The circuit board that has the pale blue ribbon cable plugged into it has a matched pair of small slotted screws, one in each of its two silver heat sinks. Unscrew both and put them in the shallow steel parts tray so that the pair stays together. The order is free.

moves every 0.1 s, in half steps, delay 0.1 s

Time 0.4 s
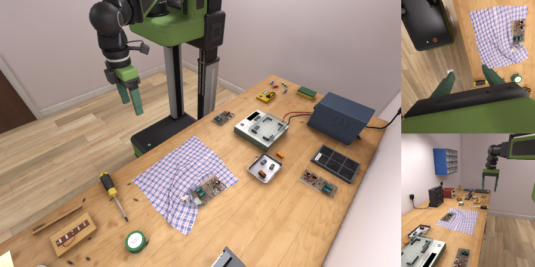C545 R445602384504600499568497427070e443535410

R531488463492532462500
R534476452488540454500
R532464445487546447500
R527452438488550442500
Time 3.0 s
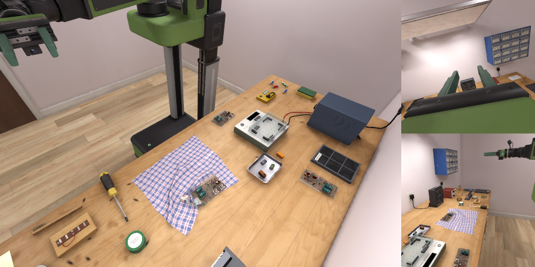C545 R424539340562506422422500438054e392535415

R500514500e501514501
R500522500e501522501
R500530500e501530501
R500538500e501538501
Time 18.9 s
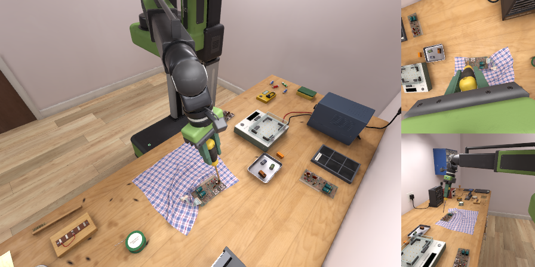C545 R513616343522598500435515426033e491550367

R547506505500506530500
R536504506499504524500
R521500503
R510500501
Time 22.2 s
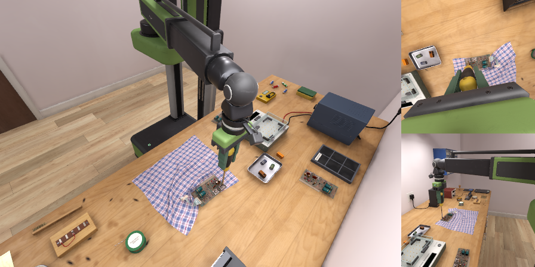C545 R523624344500600500426500433033e513557367

R500502500500454500500
R500502500500412500500
R504502498501380501500
R504502498501368501500
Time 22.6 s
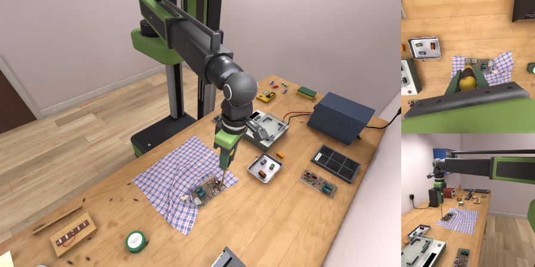C545 R523624344500600499450500413033e513557367

R504502498501362501500
R501502501500362500500
R500502500501362499500
R500502500501362499500
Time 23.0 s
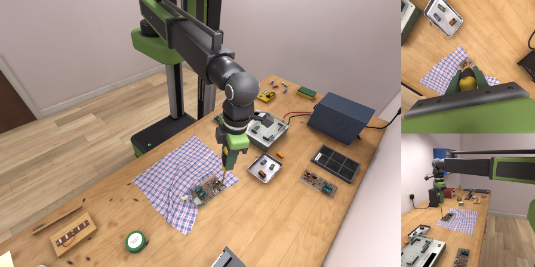C545 R523624344500600499528500404033e514557367

R500502500501362499500
R501502501500362500500
R501502501500362500500
R503502500501362501500
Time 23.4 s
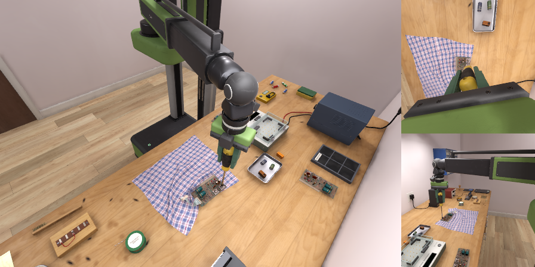C545 R523624345500600499589500454033e513557368

R501502499503362500500
R501502499503362500500
R497502500501362499500
R497502500501362499500
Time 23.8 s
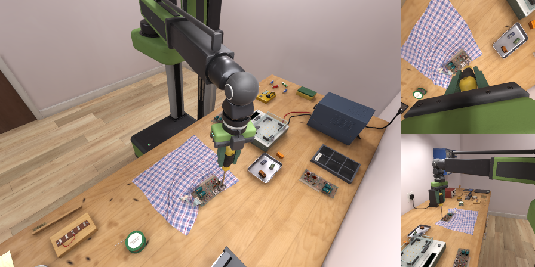C545 R523624345500600499590500543033e513557368

R497502500501362499500
R501502499501362501500
R501502499501362501500
R501502499501362501500
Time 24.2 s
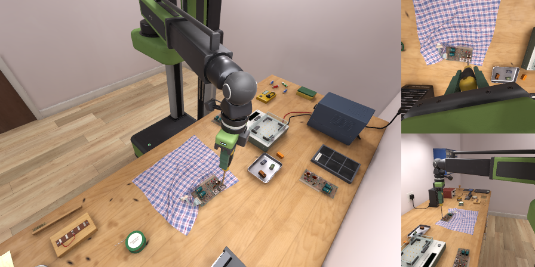C545 R523624345500600499540501592033e512557368

R501502499501362501500
R501502499501362501500
R501502499501362501500
R500502497503362500500
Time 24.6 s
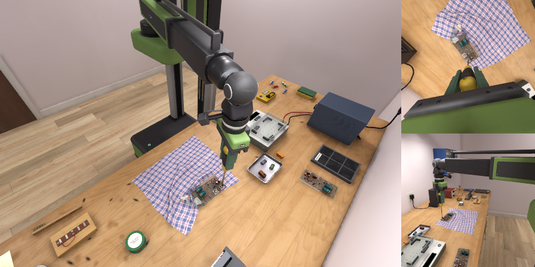C545 R523624345500600499461501592033e513557368

R500502497503362500500
R500502497503362500500
R500502500500362500500
R500502500500370500500
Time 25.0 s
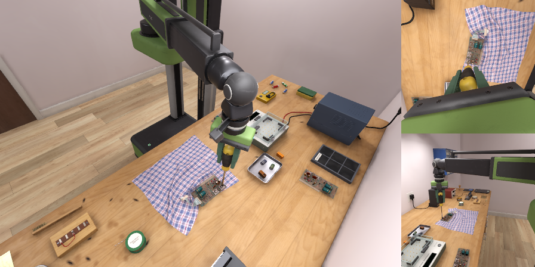C545 R523624344500600500406500535033e513557367

R501502499501408501500
R498502496503450500500
hold
hold
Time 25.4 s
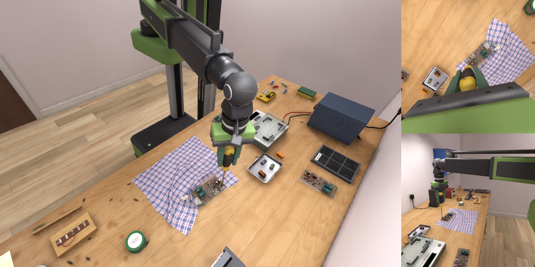C545 R523624344500600500401500485033e513557367

hold
R501502499
R501494499e504492501
R501482499e504482501
R499474499e503474500
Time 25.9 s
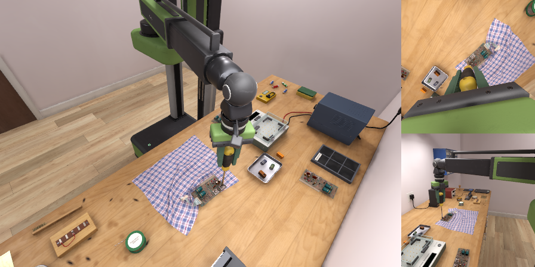C545 R523624344500600500401500484033e512557367

R499476501e501478501
hold
hold
hold
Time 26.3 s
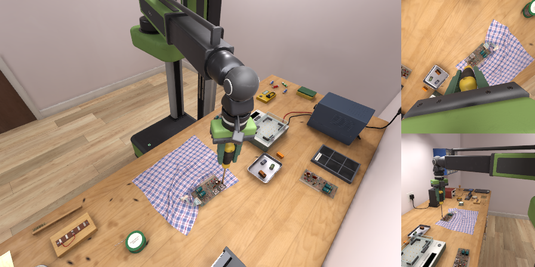C545 R523620344500600500401500484033e512553367

hold
R500500500500544500500
R500500500500588500500
R500500500500620500500
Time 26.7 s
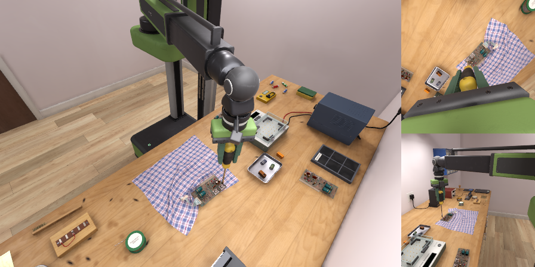C545 R523620344500600500400500505033e512553367

R499500501500628500500
R499500501500628500500
R500500500501630501500
R501500499501630501500
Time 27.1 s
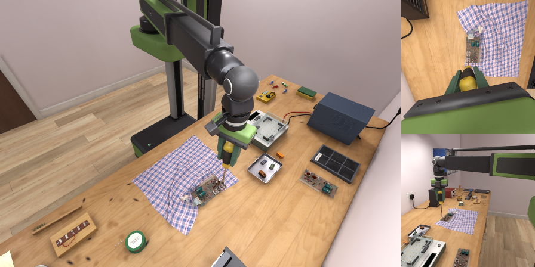C545 R523620344500600500425500566033e512553367

R501500499501630501500
R500500500500630500500
R499500501500630500500
R500500500500632500500
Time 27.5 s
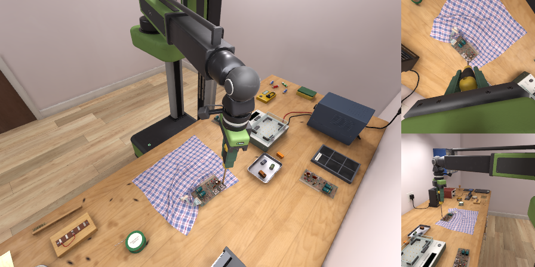C545 R523620344500600500503500600033e513553367

R500500500500632500500
R501500501500632500500
R501500501500630500500
R501500501500630500500
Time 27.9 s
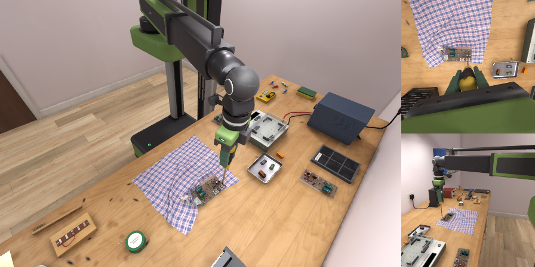C545 R523620344500600500566500575033e513553367

R500500500500624500500
R500500500500588500500
hold
hold
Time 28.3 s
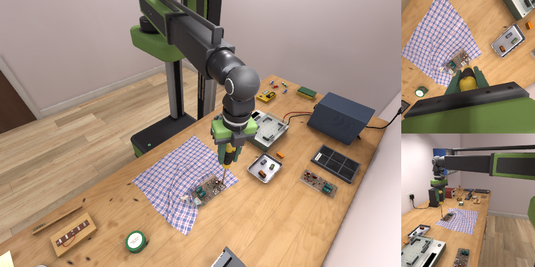C545 R523620344500600500598500520033e513553367

hold
R500500500500502500500
hold
hold
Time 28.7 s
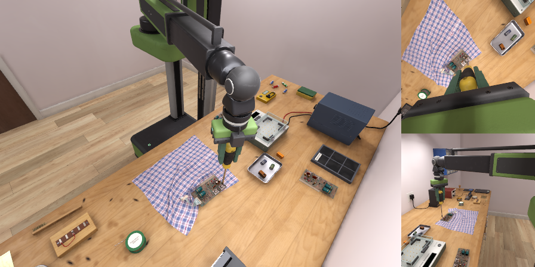C545 R523620344500600500599500517033e513553367

hold
R499500501
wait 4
R499508499e499508501
R499518499e499520501
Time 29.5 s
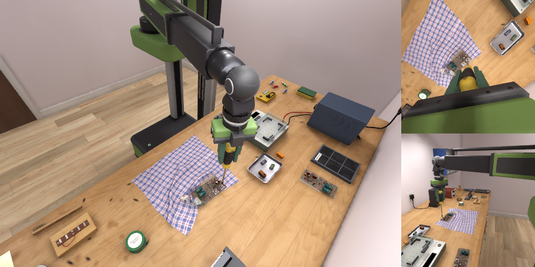C545 R523620345500600500599500517033e513553367

R500526500e499526501
R500522500e499522501
hold
R500502500
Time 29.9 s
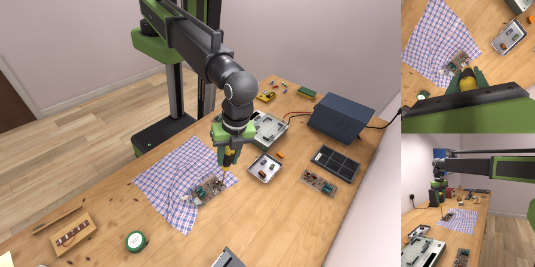C545 R523624344500600500599500517033e513557367

hold
hold
R500502500500456500500
R497502500500412500500
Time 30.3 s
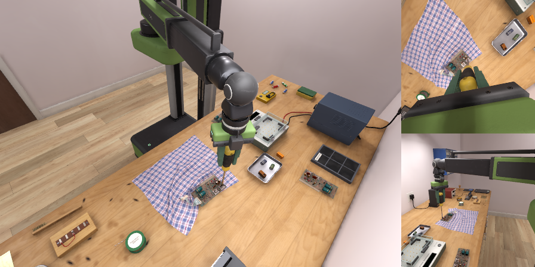C545 R523624345500600500599500517033e513557367

R497502500500380500500
R499502499501372501500
R497502497501370501500
R497502497501368501500
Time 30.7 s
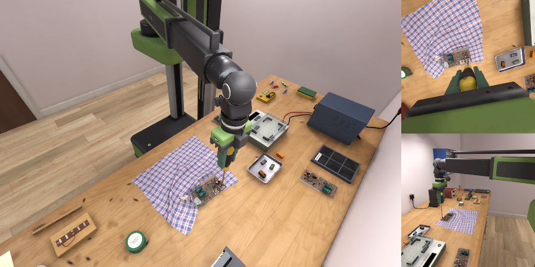C545 R523624345500600499566500575033e512557368

R498502496501368501500
R498502496501368501500
R500502497500368503500
R500502497500368503500
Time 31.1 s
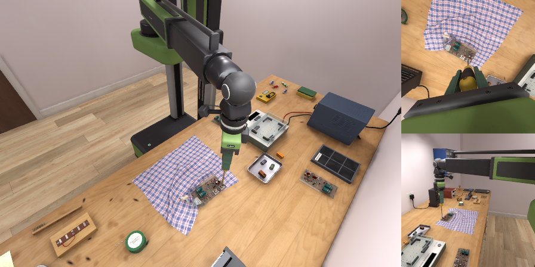C545 R522624345501600500504500600033e512557367

R500502497500366503500
R498502496501366501500
R498502496501368501500
R500502494501368501500
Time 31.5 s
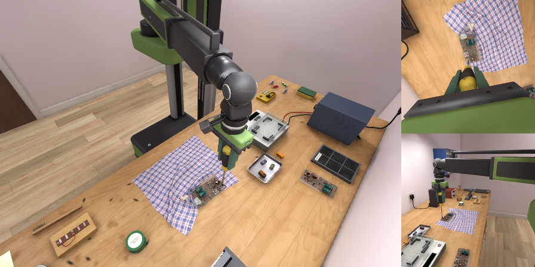C545 R523624344501600500425501566033e512557367

R503502497500368503500
R499502499499374501500
R497502497500412500500
R497502497500452500500
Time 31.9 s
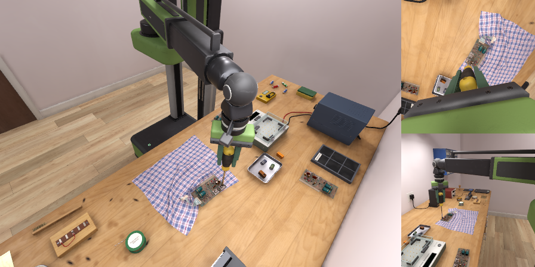C545 R523624344501600499400500497033e512557367

R498502496501484501500
hold
hold
hold
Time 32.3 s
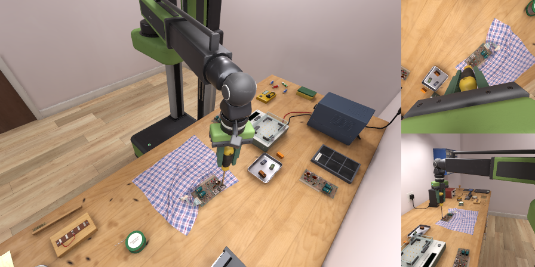C545 R523624344501600500401501484033e512557367

R500494497e504492501
R500482497e504480501
R500474497e504472501
R499474501e501476501
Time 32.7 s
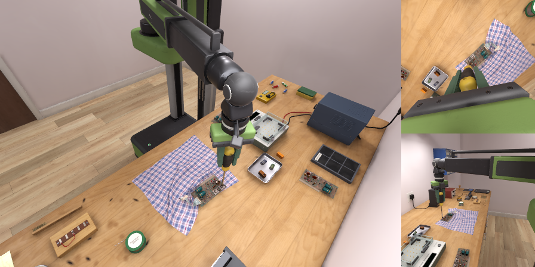C545 R523623344500600500401500484033e512556367

hold
hold
hold
hold
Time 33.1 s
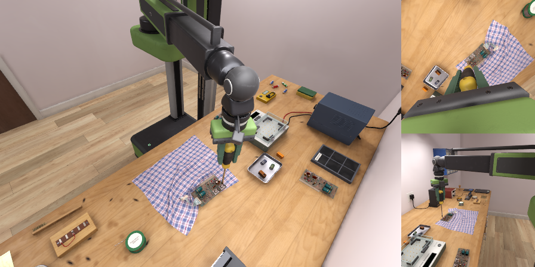C545 R523620344500600500401500484033e512553367

R500500500500506500500
R500500500500544500500
R500500500500588500500
R499500501500620500500
R499500501500630500500
